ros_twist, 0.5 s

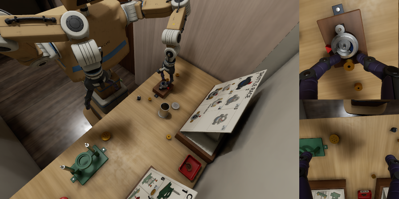R 368 -175 285, 0 0 -100, 0 100 0, 126, tips 0 -74 146, 0 74 147. L 395 237 88, 0 0 -100, -99 11 0, 27, tips 0 22 146, 0 -22 146. Base. Camera 736 -300 832, -35 41 -85, 70 71 6

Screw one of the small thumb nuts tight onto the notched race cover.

right_twist: {linear: {x: -0.001, y: -0.003, z: 0.000}, angular: {x: 0.00, y: 0.00, z: 0.00}}
right_gripper: {position: 0.126}
right_thumb: {thumb_x: 0.000, thumb_y: 0.000, thumb_z: 0.000}
right_index: {index_x: 0.000, index_y: 0.000, index_z: 0.000}
left_twist: {linear: {x: 0.003, y: 0.019, z: -0.001}, angular: {x: 0.00, y: 0.00, z: -0.01}}
left_gripper: {position: 0.027}
left_thumb: {thumb_x: 0.000, thumb_y: 0.000, thumb_z: 0.000}
left_index: {index_x: 0.000, index_y: 0.000, index_z: 0.000}
cmd_vel: {linear: {x: 0.000, y: -0.001}, angular: {z: -0.002}}
